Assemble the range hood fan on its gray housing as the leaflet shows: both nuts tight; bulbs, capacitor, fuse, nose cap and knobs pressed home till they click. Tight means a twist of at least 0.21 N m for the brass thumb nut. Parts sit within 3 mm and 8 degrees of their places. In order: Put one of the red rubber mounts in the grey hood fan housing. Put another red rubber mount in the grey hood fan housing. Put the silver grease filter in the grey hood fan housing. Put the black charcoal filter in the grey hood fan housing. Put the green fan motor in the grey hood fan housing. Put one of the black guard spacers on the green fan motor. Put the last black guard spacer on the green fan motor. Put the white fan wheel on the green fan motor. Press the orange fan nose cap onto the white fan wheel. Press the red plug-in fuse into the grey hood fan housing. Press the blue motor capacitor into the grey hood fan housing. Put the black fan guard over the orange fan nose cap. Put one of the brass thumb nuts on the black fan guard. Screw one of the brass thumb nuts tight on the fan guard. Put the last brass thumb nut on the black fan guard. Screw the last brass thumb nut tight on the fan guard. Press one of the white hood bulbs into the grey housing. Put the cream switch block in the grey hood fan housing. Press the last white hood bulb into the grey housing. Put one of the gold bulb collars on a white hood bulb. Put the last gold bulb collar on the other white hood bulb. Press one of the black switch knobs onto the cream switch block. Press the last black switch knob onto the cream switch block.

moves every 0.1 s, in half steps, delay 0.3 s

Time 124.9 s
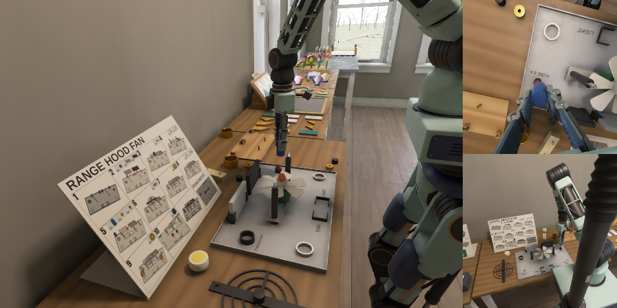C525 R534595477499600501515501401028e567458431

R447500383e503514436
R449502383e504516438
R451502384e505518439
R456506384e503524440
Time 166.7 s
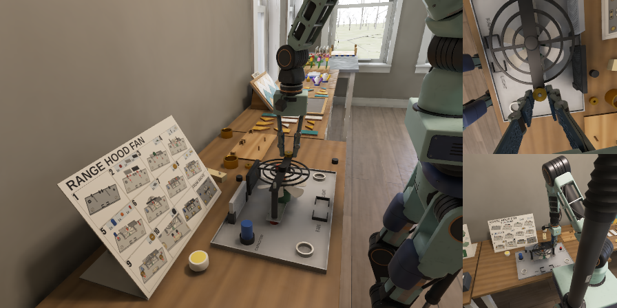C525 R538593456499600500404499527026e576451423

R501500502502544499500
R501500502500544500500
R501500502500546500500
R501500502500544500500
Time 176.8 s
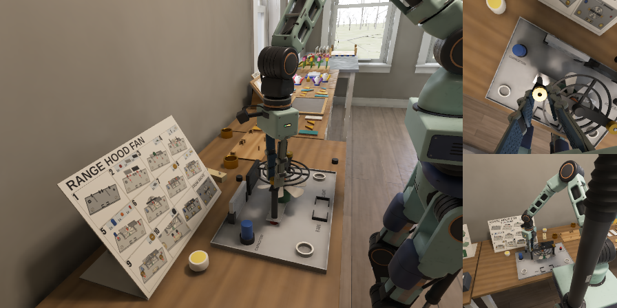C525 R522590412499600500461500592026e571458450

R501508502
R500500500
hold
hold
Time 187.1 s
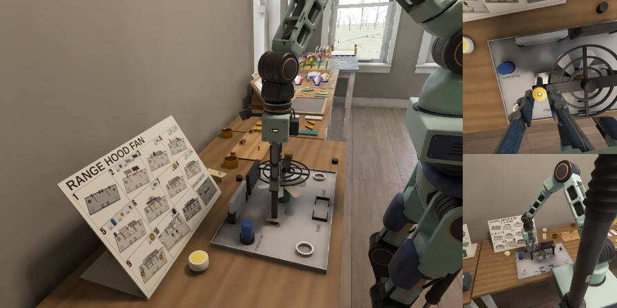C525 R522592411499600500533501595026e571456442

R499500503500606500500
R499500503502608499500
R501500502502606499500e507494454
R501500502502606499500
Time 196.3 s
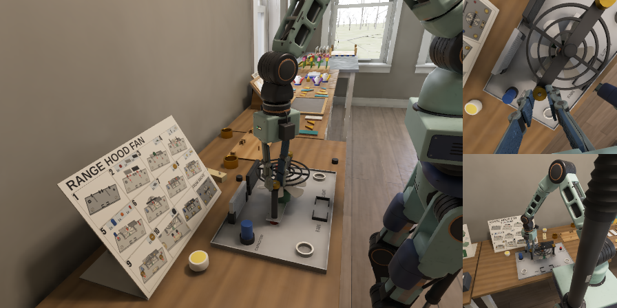C525 R522592411499600500592501539026e572454435

R501500502502604499500
R501500502500602500500e506498456
R501500502500602500500
R501500502501604497500
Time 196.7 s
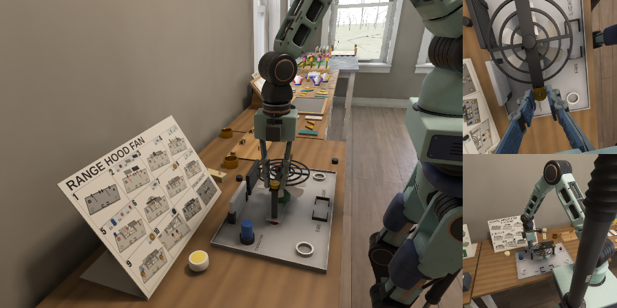C525 R522592411499600500593501464026e573453427

R501500502501602497500
R501500502500600500500
R501500502500602500500
R503500501500604500500
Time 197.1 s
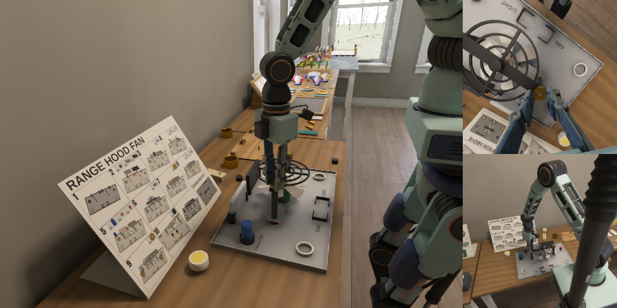C525 R521592411500600500542500409026e574452419

R503500501500602500500
R503500501500602500500
R503500501500600500500
R503500501500596500500
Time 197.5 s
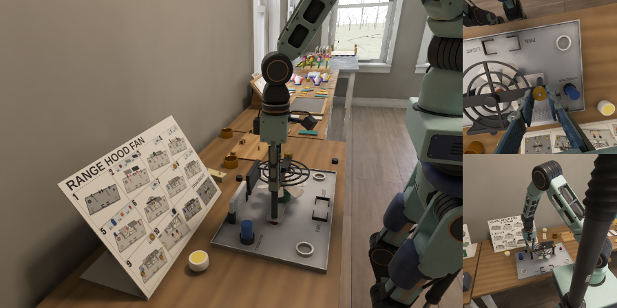C525 R521592411499600500466499406026e575453411

R503500501500578500500
R502500499500556500500
R502500499500546500500
R502500499500544500500
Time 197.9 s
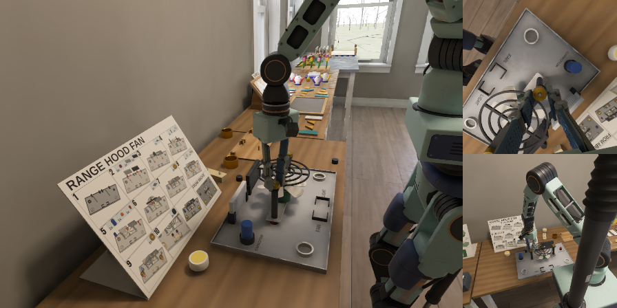C525 R522593411499600499412499453026e577454404

R500500500500544500500
R500500500500542500500e505508476
R500500500500542500500
R500500500500544500500
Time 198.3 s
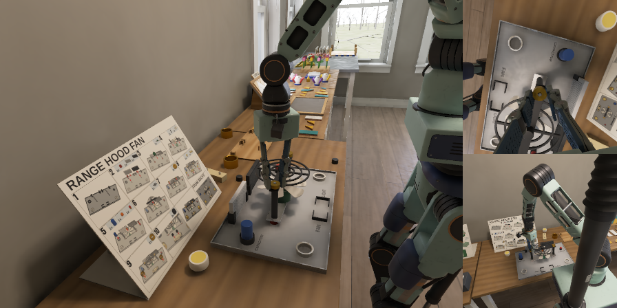C525 R522593411499600499401499487026e577455400

R500500500500544500500
R500500500500544500500
R500500500500544500500
R500500500500546500500
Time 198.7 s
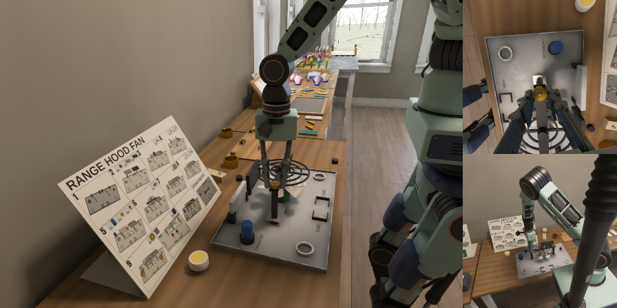C525 R522593411499600499402499520026e578457396

R500500500500544500500
R500500500500542500500
R500500500500532500500
R500500500500522500500
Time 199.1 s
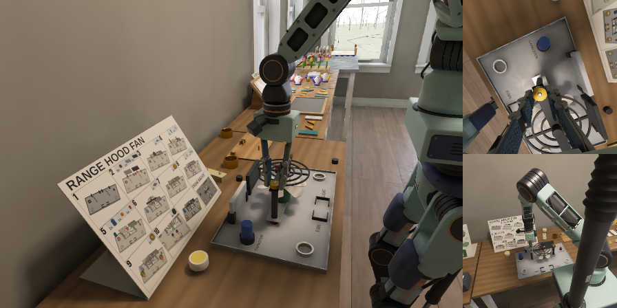C525 R522593411499600499414500551026e579458393

R500500500500494500500
hold
hold
hold
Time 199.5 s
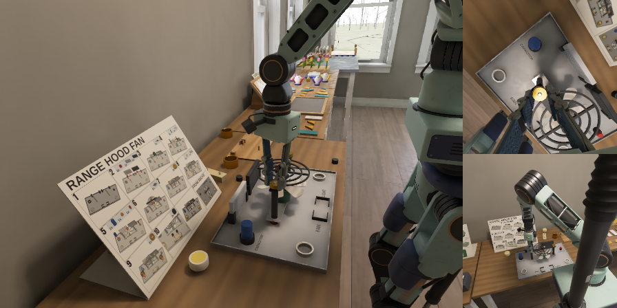C525 R522593411499600499425500566026e579459390

hold
R500500500500506500500
R500500500500512500500
R500500500500512500500
hold
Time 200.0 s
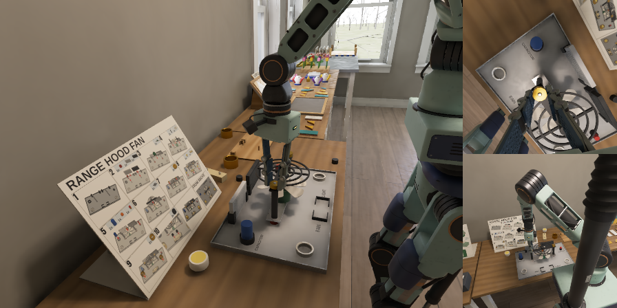C525 R522593411499600499422500562026e579459391

hold
R500500500500504500511
hold
hold
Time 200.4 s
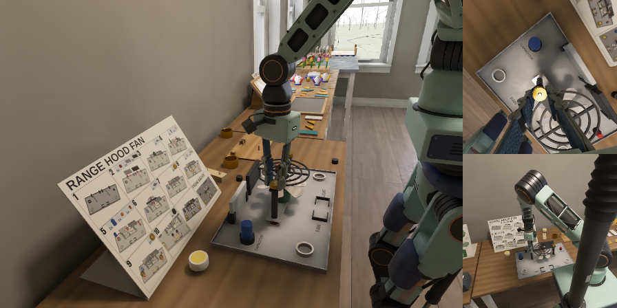C525 R522593411499600499425500566026e579459390

R500500500500500500500
R500496500
R500474500
R497450497500496500500
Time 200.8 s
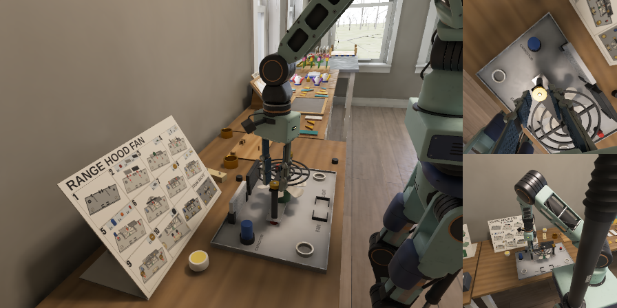C525 R522593411499600499426500567037e579459390

R484446487500486500500
R466458475500472500525
R444486459502454499500
R425512445502438499500
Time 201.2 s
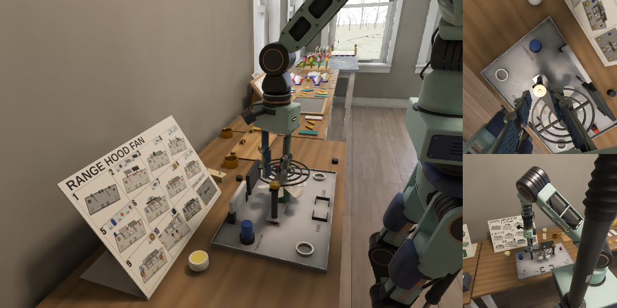C525 R521585411499600499424500565037e582457391

R409530434499428498500
R403540430500422500500
R401544429498418501500
R401546429498418501500
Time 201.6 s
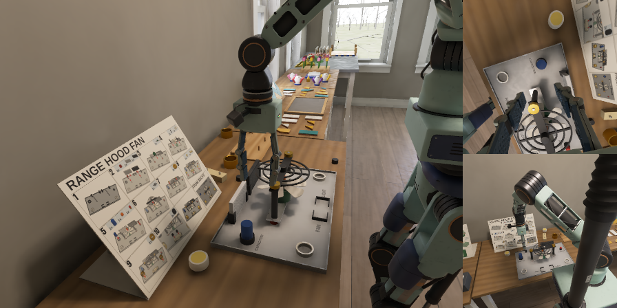C525 R508584401500600500405500532062e579460390

R402548431499422503500
R406552431497424503500
R427564446497440503500
R451572466497460503500
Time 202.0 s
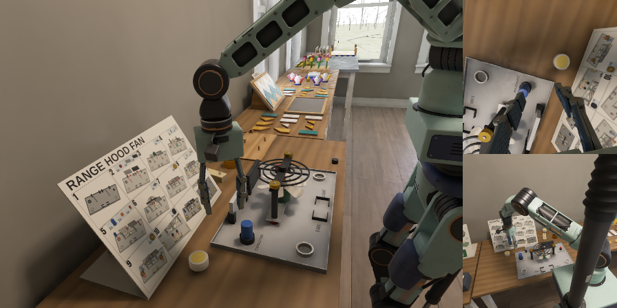C525 R487593386501600500404501473062e565477390

R476566484499482503500
R491550495499494503500
R499528498
hold
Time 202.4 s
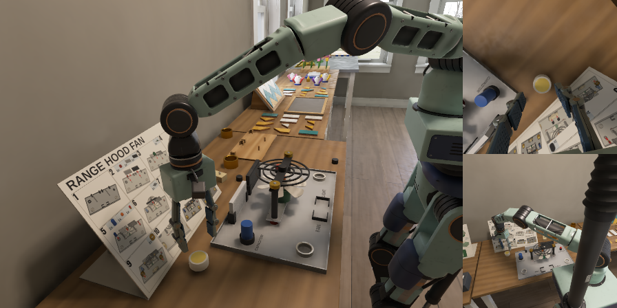C525 R474606375501600500421501438062e553501392

R500502500
hold
hold
hold
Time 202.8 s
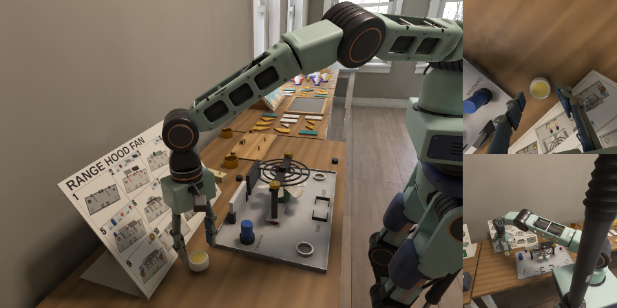C525 R473612375500600500422500437062e552507392

R500510500
R500522500
R499532498
R497532499
R500528500
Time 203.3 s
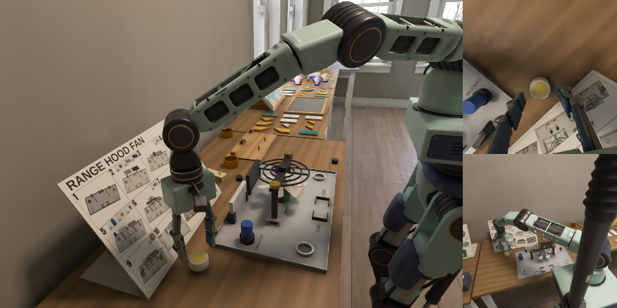C525 R473612375499600500422499437062e552507392

R500520500498500501500
R500510500
hold
hold
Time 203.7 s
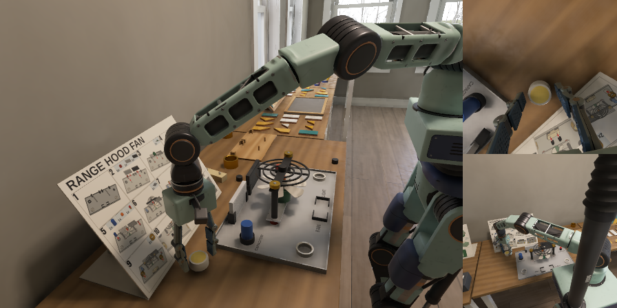C525 R473619375500600500422500437062e551512393

R500500500500502500472
hold
hold
hold
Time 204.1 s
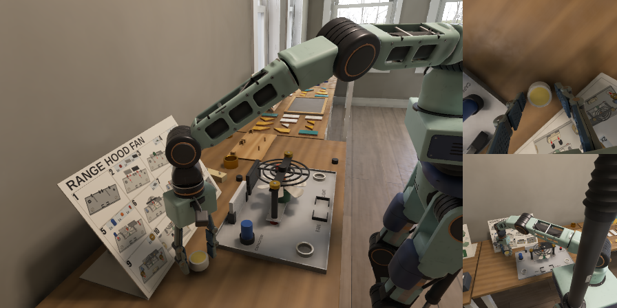C525 R473620375499600499422499438062e551513393

hold
hold
hold
hold
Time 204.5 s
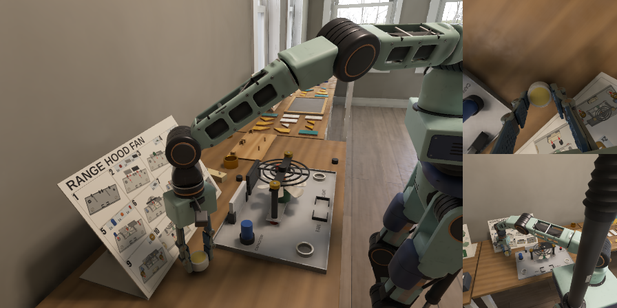C525 R473620375499600499421499438044e551513393

R506476504e509472490
R515450511
R536428524
R558424541
